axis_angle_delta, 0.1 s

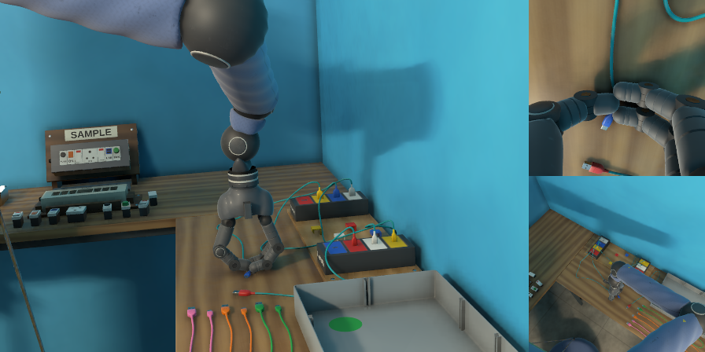R 628 -143 2, 1 -1 -100, 99 -13 1, 0, tips 0 -9 159, 15 5 160, -15 6 160. Base. Camera 340 -1481 537, 23 94 -24, 97 -25 -6

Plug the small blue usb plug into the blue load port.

position: 0.0 0.0 0.3; rotation: -0.91 0.40 0.05 0.2; gripper: 0.0; thumb: 0.0 0.3 -0.2; index: 0.0 -0.4 -0.1; middle: 0.0 -0.2 -0.1
base: 0.0 0.0 0.0
